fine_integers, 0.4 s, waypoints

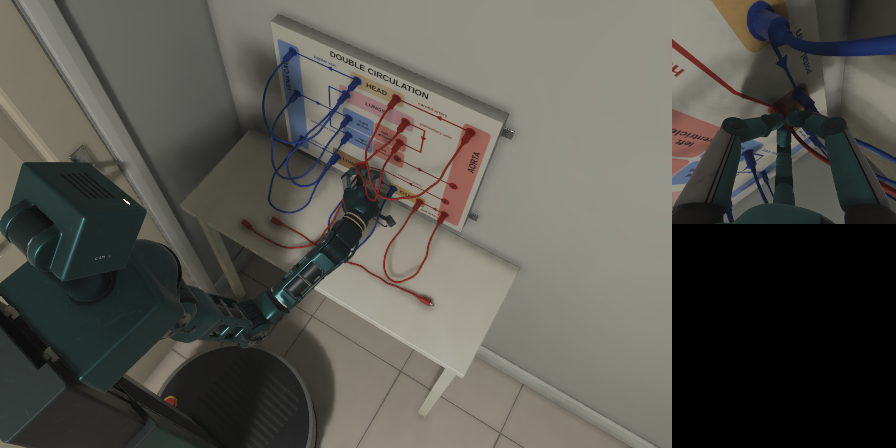R 658 18 150, 76 60 -26, -65 63 -42, 5, tips 0 -9 151, 10 6 151, -10 6 151. Base. Camera 30 -455 1262, 37 33 -87, 64 -76 -2
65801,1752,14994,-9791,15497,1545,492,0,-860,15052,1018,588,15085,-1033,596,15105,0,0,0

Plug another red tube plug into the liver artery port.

65463,1714,15009,-9755,15508,1472,0,0,-715,14996,441,301,14910,-402,279,14867,51,0,1
